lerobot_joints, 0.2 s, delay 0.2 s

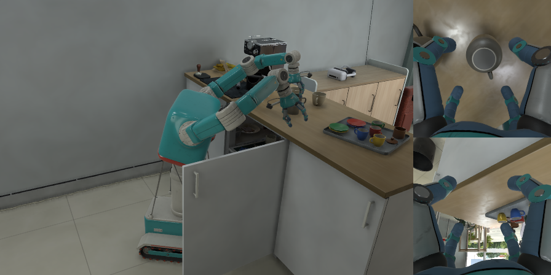R joints 139 74 -84 89 102 -92 1, 559 -274 1008, 49 0 -87, 62 71 35, 84, tips 0 -49 123, 49 0 123, 0 49 123, -49 0 123. L joints 137 53 -94 61 -64 97 -21, 601 214 962, 18 -2 -98, 52 -85 12, 87, tips 0 50 123, 50 0 123, 0 -50 123, -50 0 123. Torso joints 154. Base. Camera 325 -1811 1618, -10 90 -43, 99 12 3
{"right_j1.pos": 139.0, "right_j2.pos": 73.9, "right_j3.pos": -84.5, "right_j4.pos": 89.5, "right_j5.pos": 102.3, "right_j6.pos": -91.9, "right_j7.pos": 1.3, "right_grip.pos": 67, "right_thumb_x.pos": 0.0, "right_thumb_y.pos": -48.9, "right_thumb_z.pos": 123.0, "right_index_x.pos": 48.7, "right_index_y.pos": 0.0, "right_index_z.pos": 123.2, "right_middle_x.pos": 0.0, "right_middle_y.pos": 48.7, "right_middle_z.pos": 123.4, "right_ring_x.pos": -49.0, "right_ring_y.pos": 0.0, "right_ring_z.pos": 123.2, "left_j1.pos": 137.0, "left_j2.pos": 53.1, "left_j3.pos": -93.8, "left_j4.pos": 61.4, "left_j5.pos": -64.1, "left_j6.pos": 97.5, "left_j7.pos": -21.0, "left_grip.pos": 69, "left_thumb_x.pos": 0.0, "left_thumb_y.pos": 50.4, "left_thumb_z.pos": 123.1, "left_index_x.pos": 49.6, "left_index_y.pos": 0.0, "left_index_z.pos": 123.4, "left_middle_x.pos": 0.0, "left_middle_y.pos": -50.0, "left_middle_z.pos": 123.1, "left_ring_x.pos": -50.3, "left_ring_y.pos": 0.0, "left_ring_z.pos": 123.4, "t1.pos": 153.5, "forward.pos": 0.0, "left.pos": 0.0, "turn_left.pos": 0.0}

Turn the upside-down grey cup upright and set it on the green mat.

{"right_j1.pos": 139.0, "right_j2.pos": 73.8, "right_j3.pos": -84.5, "right_j4.pos": 89.4, "right_j5.pos": 102.3, "right_j6.pos": -91.9, "right_j7.pos": 1.3, "right_grip.pos": 67, "right_thumb_x.pos": 0.0, "right_thumb_y.pos": -48.7, "right_thumb_z.pos": 122.9, "right_index_x.pos": 49.0, "right_index_y.pos": 0.0, "right_index_z.pos": 123.2, "right_middle_x.pos": 0.0, "right_middle_y.pos": 49.1, "right_middle_z.pos": 123.4, "right_ring_x.pos": -49.3, "right_ring_y.pos": 0.0, "right_ring_z.pos": 123.2, "left_j1.pos": 136.4, "left_j2.pos": 52.7, "left_j3.pos": -93.8, "left_j4.pos": 60.9, "left_j5.pos": -63.9, "left_j6.pos": 97.6, "left_j7.pos": -21.2, "left_grip.pos": 70, "left_thumb_x.pos": 0.0, "left_thumb_y.pos": 51.4, "left_thumb_z.pos": 123.1, "left_index_x.pos": 50.0, "left_index_y.pos": 0.0, "left_index_z.pos": 123.4, "left_middle_x.pos": 0.0, "left_middle_y.pos": -50.4, "left_middle_z.pos": 123.1, "left_ring_x.pos": -50.7, "left_ring_y.pos": 0.0, "left_ring_z.pos": 123.4, "t1.pos": 153.5, "forward.pos": -0.1, "left.pos": 0.0, "turn_left.pos": 0.0}
